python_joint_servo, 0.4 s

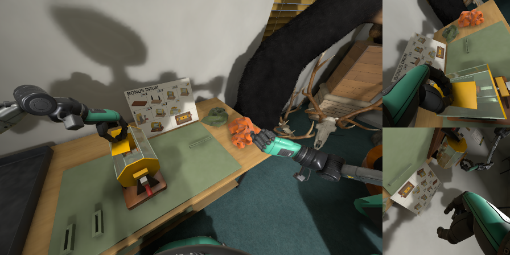R joints 68 103 -108 116 -140 -44 117, 419 -347 241, 100 6 -2, -6 100 1, 20, tips 15 22 124, 15 71 126, 7 43 74, -10 40 66, -22 39 59. L joints 51 64 -43 117 78 -69 0, 454 192 266, -1 2 -100, -71 70 2, 12, tips 16 -33 123, 24 -60 125, 5 -62 125, -11 -43 56, -22 -41 51. Torso joints 342. Base. Head -9 40. Camera 101 -14 606, 73 -12 -68, -16 -99 1
right.servo_j([1.189, 1.791, -1.879, 2.020, -2.435, -0.764, 2.041])
right.gripper.move(0.020)
right.move_thumb(0.015, 0.022, 0.124)
right.move_index(0.015, 0.071, 0.126)
right.move_middle(0.007, 0.043, 0.074)
right.move_ring(-0.010, 0.040, 0.066)
right.move_little(-0.022, 0.039, 0.059)
left.servo_j([0.887, 1.125, -0.756, 2.050, 1.368, -1.198, 0.000])
left.gripper.move(0.012)
left.move_thumb(0.016, -0.033, 0.123)
left.move_index(0.024, -0.060, 0.125)
left.move_middle(0.005, -0.062, 0.125)
left.move_ring(-0.011, -0.043, 0.056)
left.move_little(-0.022, -0.041, 0.051)
torso.move(0.342)
base.move(0.000, 0.000, 0.000)
head.move(-0.164, 0.705)

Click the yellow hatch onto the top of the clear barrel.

right.move_index(0.015, 0.072, 0.125)
right.move_middle(0.007, 0.044, 0.073)
right.move_ring(-0.010, 0.041, 0.065)
left.servo_j([0.921, 1.050, -0.792, 2.065, 1.222, -1.245, 0.213])
left.gripper.move(0.000)
left.move_thumb(0.017, -0.054, 0.115)
left.move_index(0.022, -0.049, 0.121)
left.move_middle(0.005, -0.050, 0.119)
left.move_little(-0.021, -0.041, 0.050)
head.move(-0.162, 0.705)
